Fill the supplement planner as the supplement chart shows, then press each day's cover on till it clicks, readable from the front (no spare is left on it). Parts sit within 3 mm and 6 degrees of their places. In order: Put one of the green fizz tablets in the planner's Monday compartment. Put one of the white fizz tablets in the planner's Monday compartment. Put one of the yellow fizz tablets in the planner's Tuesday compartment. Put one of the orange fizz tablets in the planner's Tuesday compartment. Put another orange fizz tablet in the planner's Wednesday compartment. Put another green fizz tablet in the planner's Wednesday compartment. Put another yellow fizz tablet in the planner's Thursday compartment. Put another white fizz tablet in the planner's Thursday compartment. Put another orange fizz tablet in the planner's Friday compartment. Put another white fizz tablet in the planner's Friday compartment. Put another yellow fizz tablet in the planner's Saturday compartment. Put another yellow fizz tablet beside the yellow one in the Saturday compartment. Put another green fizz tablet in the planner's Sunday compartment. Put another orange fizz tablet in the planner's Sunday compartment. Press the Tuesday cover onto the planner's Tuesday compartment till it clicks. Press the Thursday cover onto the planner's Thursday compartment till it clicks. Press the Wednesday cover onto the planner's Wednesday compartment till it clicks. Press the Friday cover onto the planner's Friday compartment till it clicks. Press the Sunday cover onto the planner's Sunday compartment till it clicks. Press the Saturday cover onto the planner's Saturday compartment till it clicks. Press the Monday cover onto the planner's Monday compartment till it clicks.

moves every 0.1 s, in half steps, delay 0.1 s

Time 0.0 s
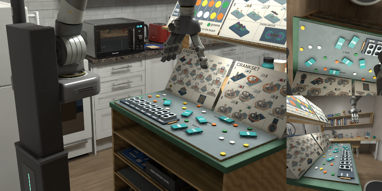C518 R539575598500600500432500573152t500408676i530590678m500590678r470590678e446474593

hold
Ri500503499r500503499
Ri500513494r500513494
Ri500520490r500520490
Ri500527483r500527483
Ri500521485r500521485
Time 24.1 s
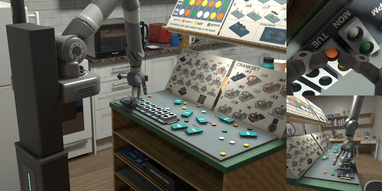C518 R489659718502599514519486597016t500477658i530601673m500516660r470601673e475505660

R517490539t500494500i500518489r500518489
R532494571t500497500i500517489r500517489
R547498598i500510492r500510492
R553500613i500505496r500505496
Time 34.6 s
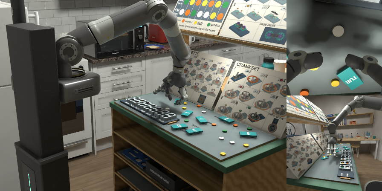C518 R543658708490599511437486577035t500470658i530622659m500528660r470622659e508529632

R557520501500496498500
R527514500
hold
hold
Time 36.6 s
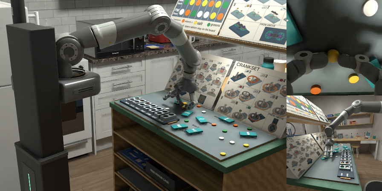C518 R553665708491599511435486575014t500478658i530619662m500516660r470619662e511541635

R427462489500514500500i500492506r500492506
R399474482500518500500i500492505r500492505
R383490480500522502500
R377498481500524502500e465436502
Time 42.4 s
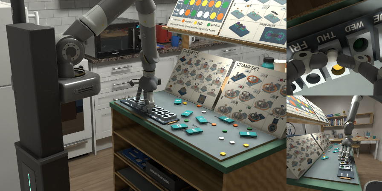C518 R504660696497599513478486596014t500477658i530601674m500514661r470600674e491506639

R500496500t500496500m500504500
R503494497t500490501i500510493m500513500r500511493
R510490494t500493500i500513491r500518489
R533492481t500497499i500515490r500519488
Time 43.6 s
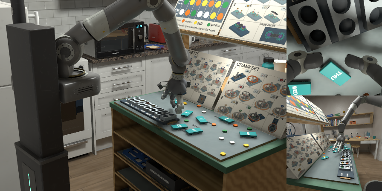C518 R541658675496599513477486596034t500470658i530621660m500527660r470624657e503514615

R600500444
R602500444
R600500444i500503497
R598504443
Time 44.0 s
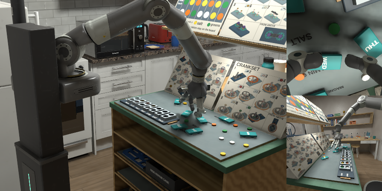C518 R564658662496599513477486596034t500470658i530620661m500527660r470624657e509523606

R593510446i500503497
R571518460i500503497
R547522474i500503497
R523516489i500503497
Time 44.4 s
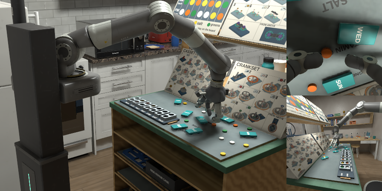C518 R582660652496599514477486596034t500470658i530618663m500527660r470624657e513535602

Ri500503497
hold
R498498500i500505496
R500502500t500504500i500509492m500496500
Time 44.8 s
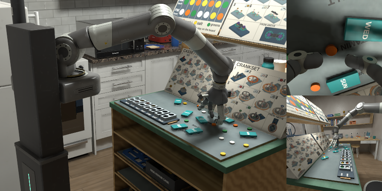C518 R584662651497599513477486596034t500470658i530616665m500527660r470624657e514538602

R500514500t500505500m500495500
R498526501
R500524502t500503500m500495500
R502516500t500503500m500495500
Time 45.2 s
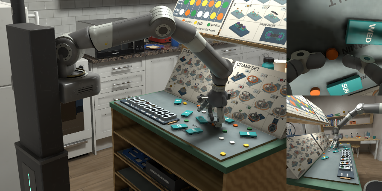C518 R583666651497599513478486596025t500474658i530620661m500523660r470624657e515540602

R500510500t500503500m500495500
Rt500504500m500495500
Rt500504500m500495500
Rt500504500m500495500
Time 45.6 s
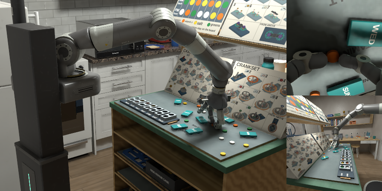C518 R584667651497599513478486596016t500478658i530620661m500516660r470624657e515541603

Rt500499500m500499500
Rt500501499i500503497m500497498r500498502
R498498500t500502498i500499501m500495497r500493506e498500489
R496484501i500496503r500493506
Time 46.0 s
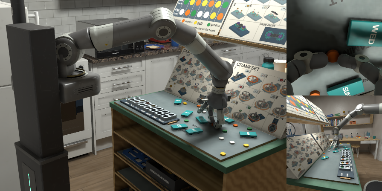C518 R584667651497599513477486596014t500478658i530619662m500515660r470624658e515541603

R491468504t500504498i500495504m500494497r500492506
R471458520i500495504r500492506
R442460535i500494504r500492506
R421474547i500497502r500492505
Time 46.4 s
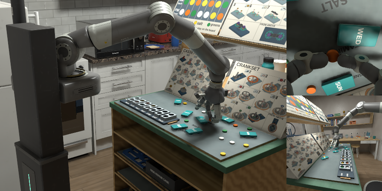C518 R579660654497599513477486596014t500478658i530614666m500515660r470613666e514536601

R409492554i500498501r500493505
R404500557i500496502r500494503
R404500559r500495503
R404498559i500495503r500497501
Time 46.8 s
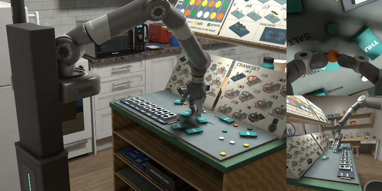C518 R559658666497599513478487597014t500478658i530608670m500515660r470604672e509523606

R406500558i500494503r500496502
R404500557
R404500557
R406498556i500498501
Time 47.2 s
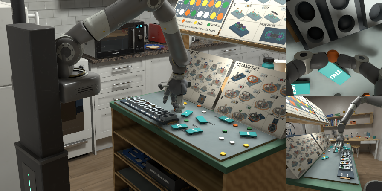C518 R537658679497599513478486597014t500478658i530602673m500515660r470601674e503515616

R411500553
R432500541
R457500527e489494520
R479506511
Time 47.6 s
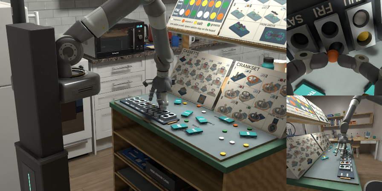C518 R520658689497599513478487597014t500478658i530601673m500515660r470600674e498509628

R493512502
hold
hold
hold
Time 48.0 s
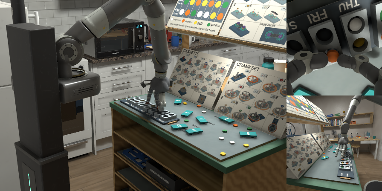C518 R518660690497599513477486596014t500478658i530601673m500515660r470600674e498510629

Rt500503499m500496498
Rt500501500m500499500
R500498500t500499500m500501500
R500496500t500497500m500502500
R504492501t500496500m500504500
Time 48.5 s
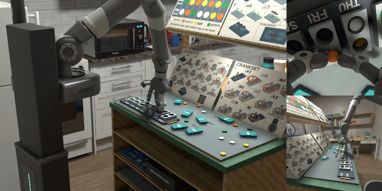C518 R518660690497599513477486596014t500478658i530601673m500515660r470600674e498510629

R512490501t500490500i500511494m500512500r500511494
R543492502t500494500i500516490r500516490
R579494505i500516489r500516489
R610498504i500513490r500513490
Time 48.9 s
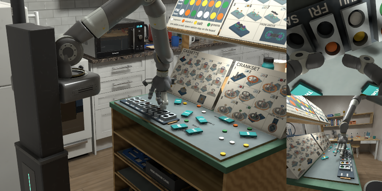C518 R523658691497599513477486596031t500471658i530610668m500525660r470609669e499511627

R626500506i500509493r500509493
R630500507r500506495
R630500507i500503498
R624504505
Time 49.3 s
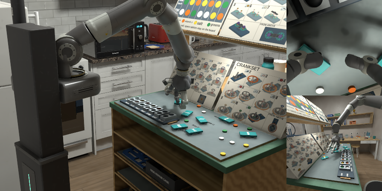C518 R549657692496599513477486596034t500470658i530623658m500528660r470623659e507523624

R616510505r500501499
R593516506i500501499
R565522505
R534516502
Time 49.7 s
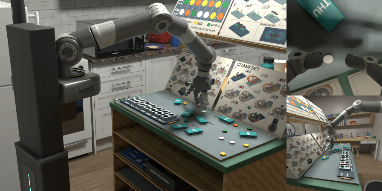C518 R574659693495599513478486596034t500470658i530623659m500528660r470624657e513540628

hold
R502498500
hold
hold
